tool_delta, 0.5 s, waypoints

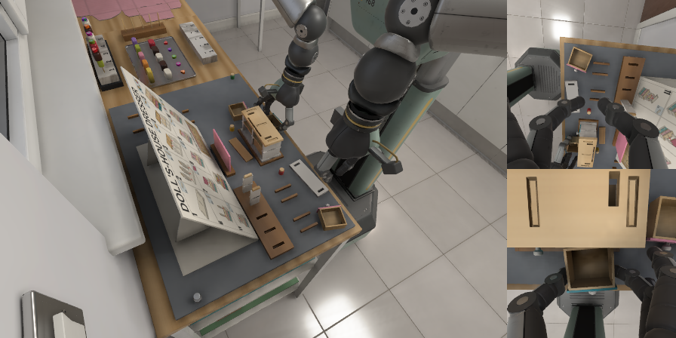R 93 629 636, -23 96 -14, -53 -1 85, 51, tips 0 -36 145, 23 78 145, 0 33 146, -23 78 145. L 187 460 327, 0 100 0, -88 0 -48, 16, tips 0 17 145, 23 -103 129, 0 -16 147, -23 -103 129. Base. Camera 1471, 4 81 58, 100 -5 0

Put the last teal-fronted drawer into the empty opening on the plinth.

R507500501499496503485t500512498i500500500m500484496r500500500 L500500500500500500499t500500500i500499500m500500500r500501500 B500500500
